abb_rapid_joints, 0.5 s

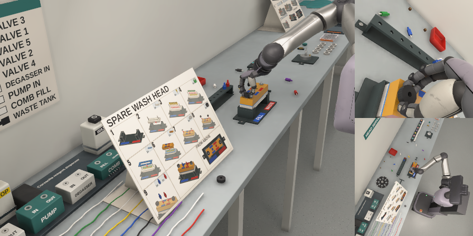R joints 130 57 41 126 59 66 -82, 474 -191 98, 0 0 -100, 93 -38 0, 17, tips 10 25 104, 20 54 105, 5 55 105, -9 36 47. Torso joints 771. Base. Camera -52 1092 711, 49 -75 -45, -85 -53 -5
MoveAbsJ [129.6,56.6,41.3,126.4,58.6,66.3,-82.2], vmax, fine, tool0;
g_MoveTo 17.0;
Set_thumb [9.8,24.9,103.6];
Set_index [20.1,54.3,105.2];
Set_middle [5.5,54.7,104.9];
Set_ring [-9.0,36.2,46.6];
Set_torso [770.7];
Set_base [0.0,0.0,0.0];

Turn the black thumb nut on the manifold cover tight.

MoveAbsJ [130.5,58.5,40.4,126.8,58.1,63.5,-87.1], vmax, fine, tool0;
g_MoveTo 23.7;
Set_thumb [9.9,21.2,103.8];
Set_index [19.9,58.7,105.3];
Set_middle [5.4,58.5,105.1];
Set_ring [-9.1,36.3,46.5];
